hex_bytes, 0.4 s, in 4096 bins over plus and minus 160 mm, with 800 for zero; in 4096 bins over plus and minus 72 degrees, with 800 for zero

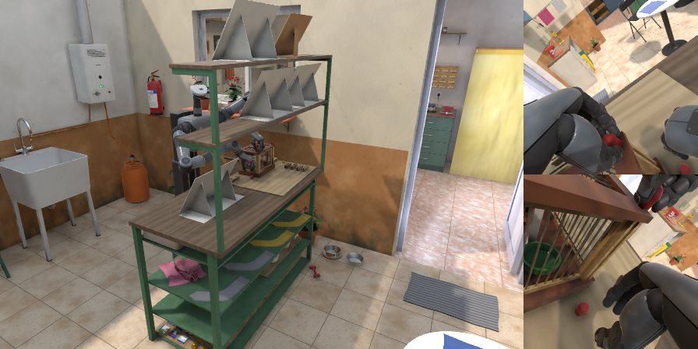R -97 862 2318, 0 100 0, 100 0 1, 28, tips 17 25 123, 26 70 125, 6 70 124, -13 40 67. L -28 731 2380, 0 100 -3, -88 2 48, 11, tips 17 -34 123, 25 -62 124, 6 -62 124, -14 -43 56. Base. Camera 1857, 0 36 93, 100 0 0

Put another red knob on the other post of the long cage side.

800800800800800800B4380080080080080080080080080080080080080080080F800800800FFF7FC84982880C7DB8068007D2816800800800800800800
